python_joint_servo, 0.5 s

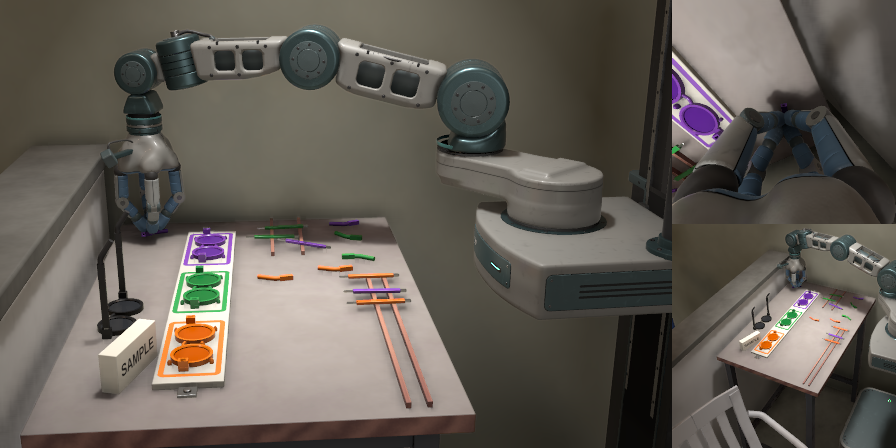R joints 54 -41 69 34 1 78 64, 688 -261 31, 0 0 -100, 21 -98 0, 0, tips 0 -10 159, 12 0 159, 0 9 158, -13 0 157. Torso joints 546. Base. Camera 540 1222 494, -11 -94 -31, -99 12 0
arm.servo_j([0.949, -0.719, 1.198, 0.590, 0.013, 1.353, 1.117])
arm.gripper.move(0.000)
arm.move_thumb(0.000, -0.010, 0.159)
arm.move_index(0.012, 0.000, 0.159)
arm.move_middle(0.000, 0.009, 0.158)
arm.move_ring(-0.013, 0.000, 0.157)
torso.move(0.546)
base.move(0.000, 0.000, 0.000)

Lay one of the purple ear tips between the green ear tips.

arm.servo_j([1.424, -1.286, 0.985, 0.888, -0.007, 1.269, 0.726])
arm.move_thumb(0.000, -0.005, 0.156)
arm.move_index(0.006, 0.000, 0.155)
arm.move_middle(0.000, 0.003, 0.155)
arm.move_ring(-0.010, 0.000, 0.156)
torso.move(0.548)
